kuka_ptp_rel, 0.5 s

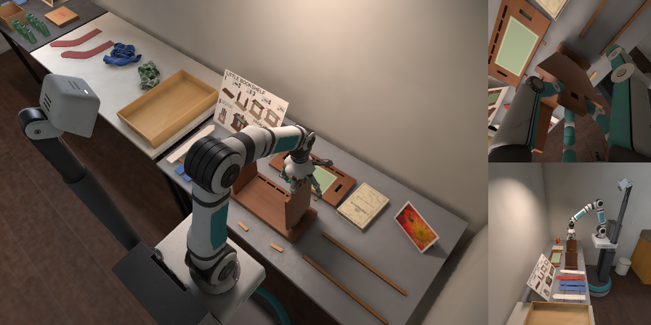R joints -2 9 120 0 51 -160, 491 15 321, 0 0 -100, -95 31 0, 37, tips 0 -29 146, 89 -29 145, 18 27 147, -11 14 142, -100 -33 140. Torso joints 746. Base. Camera -87 -373 1365, 40 46 -79, 67 -74 -9

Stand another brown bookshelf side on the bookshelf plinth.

PTP_REL {A1 -0.13, A2 0.91, A3 0.57, A4 0.00, A5 -1.49, A6 0.13}
GRIP(21.5)
